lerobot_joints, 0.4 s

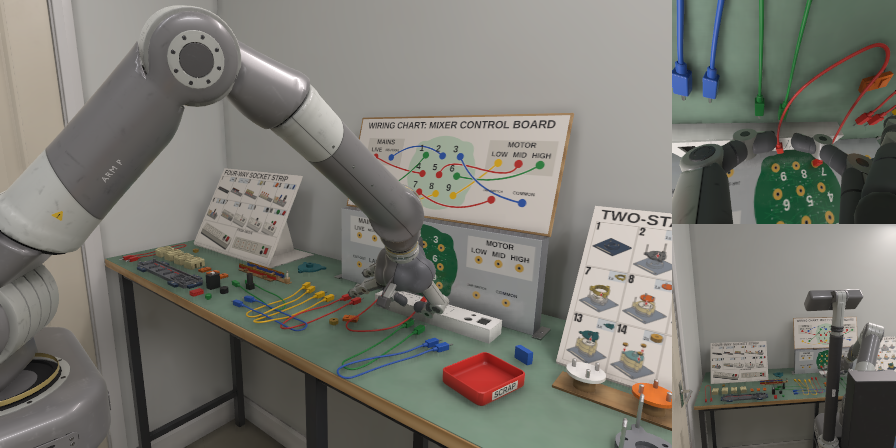R joints 35 36 23 97 17 31 -148, 739 -104 45, 49 26 -83, -24 96 16, 16, tips 0 -21 158, 30 125 157, 0 19 160, -30 125 157. Torso joints 669. Base. Camera 47 -651 416, 65 73 -22, 75 -66 -1
{"j1.pos": 35.1, "j2.pos": 35.8, "j3.pos": 22.7, "j4.pos": 97.4, "j5.pos": 16.7, "j6.pos": 31.2, "j7.pos": -148.2, "grip.pos": 11, "thumb_x.pos": 0.0, "thumb_y.pos": -20.7, "thumb_z.pos": 158.0, "index_x.pos": 30.3, "index_y.pos": 124.7, "index_z.pos": 156.9, "middle_x.pos": 0.0, "middle_y.pos": 18.7, "middle_z.pos": 159.7, "ring_x.pos": -30.3, "ring_y.pos": 124.8, "ring_z.pos": 156.7, "t1.pos": 669.0, "forward.pos": 0.0, "left.pos": 0.0, "turn_left.pos": 0.0}

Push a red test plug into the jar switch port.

{"j1.pos": 31.8, "j2.pos": 33.8, "j3.pos": 20.0, "j4.pos": 95.3, "j5.pos": 15.2, "j6.pos": 33.3, "j7.pos": -142.9, "grip.pos": 11, "thumb_x.pos": 0.0, "thumb_y.pos": -21.3, "thumb_z.pos": 158.2, "index_x.pos": 30.3, "index_y.pos": 124.4, "index_z.pos": 157.2, "middle_x.pos": 0.0, "middle_y.pos": 19.2, "middle_z.pos": 160.2, "ring_x.pos": -30.3, "ring_y.pos": 124.9, "ring_z.pos": 156.6, "t1.pos": 669.0, "forward.pos": 0.0, "left.pos": 0.0, "turn_left.pos": 0.0}
